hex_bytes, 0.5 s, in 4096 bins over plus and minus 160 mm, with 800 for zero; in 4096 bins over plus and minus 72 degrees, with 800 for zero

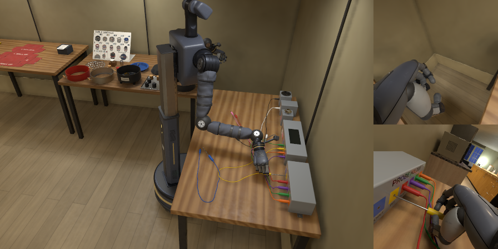R 418 1148 1070, 23 88 -42, -18 -38 -91, 2, tips 17 34 106, 19 57 108, 6 45 63, -11 44 56, -22 42 50. L 278 1007 2146, 24 94 -25, -72 0 -69, 12, tips 17 -27 107, 17 -66 108, 6 -44 74, -10 -40 66, -21 -39 60. Base. Camera 2032, -1 60 80, 100 1 0

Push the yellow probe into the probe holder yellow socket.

8207F7812800800800FFF80E8667C28187A97B8800800800800800800800800800800800800800800800DEF800800800800800800800800800800800800800800800800800800
